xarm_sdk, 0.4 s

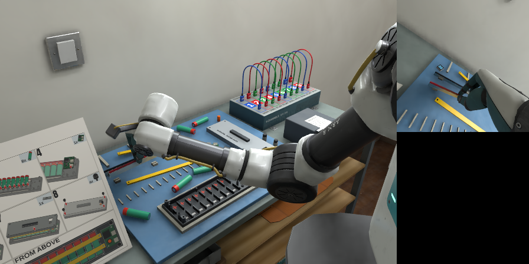R 510 -471 70, 7 -6 -100, 69 -72 9, 0, tips 15 40 124, 17 52 126, 6 44 67, -9 40 59, -21 40 53. Base. Camera 207 231 595, 16 -84 -51, -98 -18 -1
arm.set_servo_cartesian([510.2, -471.0, 70.2, 174.8, -0.5, 43.5])
arm.set_gripper_position(0)
arm.move_thumb(14.9, 40.4, 123.8)
arm.move_index(16.6, 52.4, 125.5)
arm.move_middle(6.2, 43.7, 66.5)
arm.move_ring(-9.4, 40.1, 58.8)
arm.move_little(-21.2, 40.2, 53.4)
base.move(0.0, 0.0, 0.0)

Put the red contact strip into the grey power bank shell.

arm.set_servo_cartesian([413.9, -443.0, 91.8, 174.7, -0.5, 43.4])
arm.move_thumb(16.8, 50.3, 120.5)
arm.move_index(18.3, 40.7, 120.8)
arm.move_middle(6.2, 44.7, 63.5)
arm.move_ring(-10.4, 41.6, 56.8)
arm.move_little(-21.2, 41.2, 51.4)
base.move(0.0, -0.1, 0.0)
